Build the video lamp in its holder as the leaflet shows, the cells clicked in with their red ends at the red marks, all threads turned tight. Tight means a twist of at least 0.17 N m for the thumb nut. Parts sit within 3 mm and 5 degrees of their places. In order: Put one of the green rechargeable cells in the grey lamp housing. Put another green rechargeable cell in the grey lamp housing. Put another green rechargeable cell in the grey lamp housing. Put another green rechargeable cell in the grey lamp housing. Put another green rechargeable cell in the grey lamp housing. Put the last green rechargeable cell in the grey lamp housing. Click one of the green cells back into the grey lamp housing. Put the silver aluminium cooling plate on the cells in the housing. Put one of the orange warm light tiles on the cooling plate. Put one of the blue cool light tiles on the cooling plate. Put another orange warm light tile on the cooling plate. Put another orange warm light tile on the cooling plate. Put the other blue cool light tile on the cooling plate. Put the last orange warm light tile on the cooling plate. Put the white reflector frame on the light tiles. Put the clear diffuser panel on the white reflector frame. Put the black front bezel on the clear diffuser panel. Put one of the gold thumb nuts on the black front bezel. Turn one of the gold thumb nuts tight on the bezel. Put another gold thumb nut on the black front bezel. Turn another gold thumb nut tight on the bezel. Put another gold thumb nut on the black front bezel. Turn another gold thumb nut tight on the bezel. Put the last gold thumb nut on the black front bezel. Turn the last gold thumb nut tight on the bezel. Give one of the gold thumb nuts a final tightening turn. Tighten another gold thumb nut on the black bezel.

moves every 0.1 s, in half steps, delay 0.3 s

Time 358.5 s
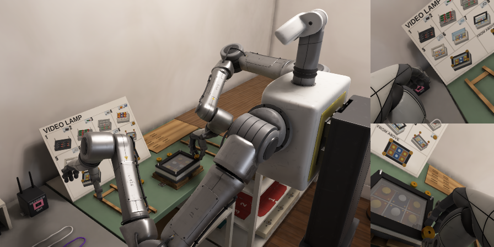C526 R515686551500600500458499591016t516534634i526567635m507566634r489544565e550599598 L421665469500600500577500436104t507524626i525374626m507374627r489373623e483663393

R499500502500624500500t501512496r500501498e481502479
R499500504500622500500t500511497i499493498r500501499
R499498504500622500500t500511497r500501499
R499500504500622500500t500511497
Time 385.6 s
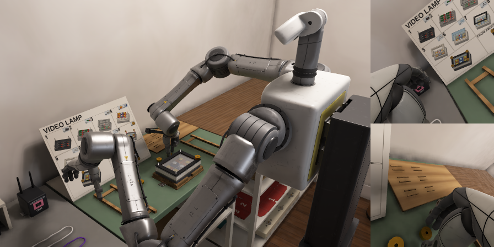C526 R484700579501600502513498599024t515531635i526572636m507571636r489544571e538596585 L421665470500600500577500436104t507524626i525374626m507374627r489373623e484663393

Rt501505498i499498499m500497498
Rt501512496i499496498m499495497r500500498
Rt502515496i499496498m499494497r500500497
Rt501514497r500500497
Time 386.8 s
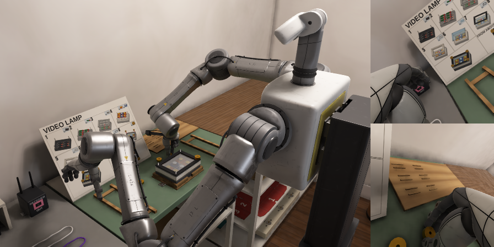C526 R483699579500600502513498599017t516534634i526567635m507568636r489544564e539594586 L421665470500600500577500436104t507524626i525374626m507374627r489373623e484663393

R533432486500402500500t501515495i499494498m500492497
R538458482500394500500t501517495i499493498r500502499
R540484481500392500500t501517495i499492498m499491496
R541498479498392499500t501517495e569466545
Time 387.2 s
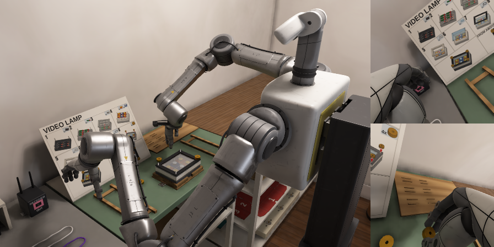C526 R486684577499600502470498595017t516534634i526567635m507568636r489545561e548575594 L421665469500600501577500436104t507524626i525374626m507374627r489373623e484663393

R541500482498392499500t501517495e564466536
R537498484497394500500t501517495
R532498487497400500500t501517495e537472512
R522500492497428500500t501517495e513480500
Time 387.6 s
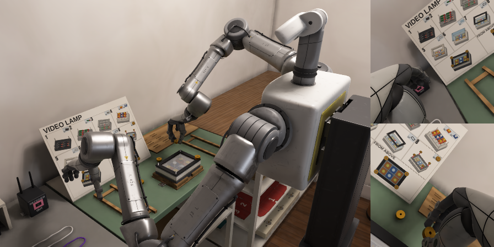C526 R494680573499600501411498545016t516534634i526566635m506567635r489547560e562565603 L421665470500600501577500436104t507524626i525374626m507374627r489373623e484663393

R510500498499458502500t501517495e496486492
R503500500500480500500t500517495e492492491
Rt500517495
Rt500512497i499495499m500494498
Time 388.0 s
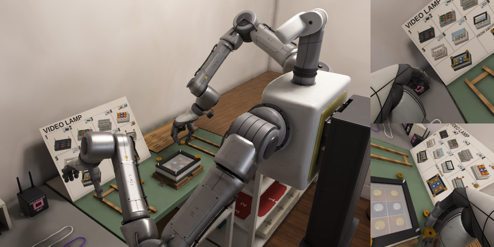C526 R500680570498600500401498484016t516534634i526566635m506567635r489547560e567560604 L421665469500600500577500436104t507524626i525374626m507374627r489373623e484663393

Rt500512497
Rt500512496
Rt500512496i499495498
R501500498t500512496
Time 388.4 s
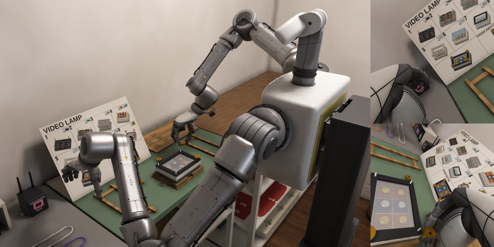C526 R499680570498600500402498478016t516534634i526566636m507568636r489547560e567560604 L421665469500600500577500436104t507524626i525374626m507374627r489373623e483663393

R498500493t499512496
R493504486t499512496
R490508481t499512497
R490510481498500499500t499512497
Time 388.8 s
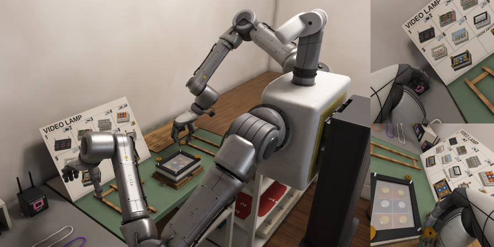C526 R499681570498600500402498479016t516534634i526566635m507568636r489547560e566560603 L421665470500600500577500436104t507524626i525374626m507374627r489373623e483663393

R495508491t499512497
R500508497t499512496
R503508500t499512496
R504506501t499512496
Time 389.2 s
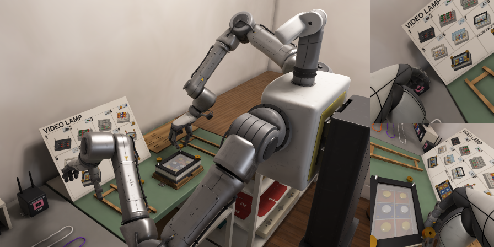C526 R497683566499600499402499479017t516534634i526566635m507568636r489547560e563562602 L421665469500600500577500436104t507524626i525374626m507374627r489373623e483663393

R504506501t499512497
R503504500t499512497m500493497
Rt499512497
Rt499512497
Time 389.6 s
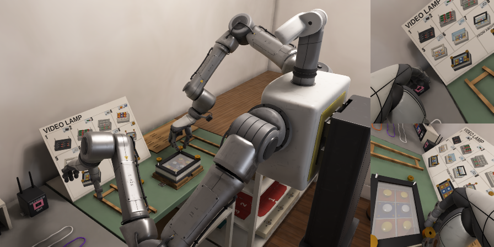C526 R497685567499600499402499479016t516534634i526566635m507568636r489547560e563564603 L421665470500600500577500436104t507524626i525374626m507374627r489373623e483663393

Rt499512497
Rt499513497
R503502500t499513497
R503506500t499513496
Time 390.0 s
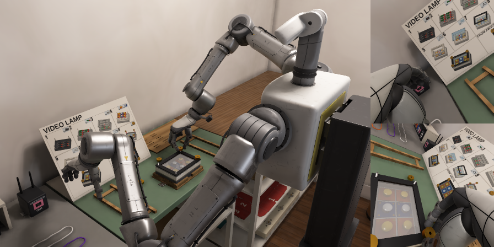C526 R497685566499600499402499479017t516534634i526566635m507567635r489547560e563565603 L421665469500600500577500436104t507524626i525374626m507374627r489373623e483663393

R503506500500514500500t499513496
R503504500500538503500t499513496
R503506500499568502500t499515495i499494498e517564530
R503506500500598500500t499517494m500492497
